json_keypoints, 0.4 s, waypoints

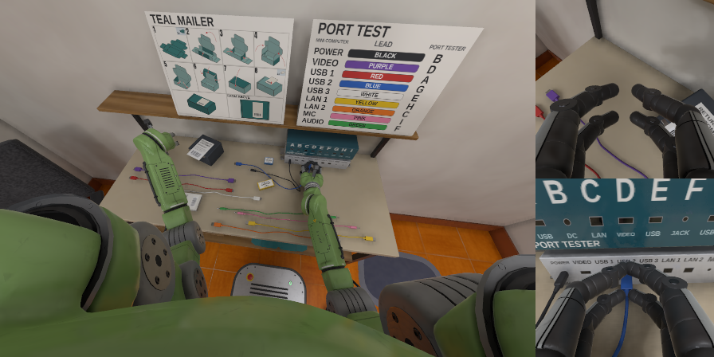R 606 -121 56, 94 0 -35, 0 -100 0, 0, tips 18 -2 147, 18 7 148, -18 11 147, -18 -7 147. L 570 518 160, 59 45 -67, 60 -80 0, 13, tips 18 15 146, 18 -14 147, -18 -14 147, -18 14 147. Base. Camera 100 10 736, 52 7 -85, 13 -99 0
{"right": {"points": [493.5, -121.2, 97.4, 606.0, -111.1, 55.8, 606.0, -131.1, 55.9], "thumb": [18.4, -2.0, 146.9], "index": [18.4, 6.9, 148.0], "middle": [-18.4, 11.2, 147.5], "ring": [-18.4, -6.9, 147.4]}, "left": {"points": [499.1, 464.4, 240.6, 580.0, 505.2, 160.2, 560.0, 531.7, 160.3], "thumb": [18.4, 14.7, 146.5], "index": [18.4, -14.4, 146.6], "middle": [-18.4, -14.4, 146.6], "ring": [-18.4, 14.5, 146.6]}, "base": [0.0, 0.0, 0.000]}

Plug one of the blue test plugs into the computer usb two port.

{"right": {"points": [499.9, -122.2, 98.7, 612.5, -112.1, 57.3, 612.5, -132.1, 57.3], "thumb": [18.4, 28.6, 124.9], "index": [18.4, -37.2, 113.3], "middle": [-18.4, -32.5, 116.1], "ring": [-18.4, 35.9, 114.2]}, "left": {"points": [499.5, 464.5, 240.4, 580.2, 505.4, 159.9, 560.4, 531.6, 160.1], "thumb": [18.4, 14.8, 147.0], "index": [18.4, -14.8, 146.7], "middle": [-18.4, -14.7, 146.7], "ring": [-18.4, 14.8, 146.7]}, "base": [0.2, 0.0, 0.000]}
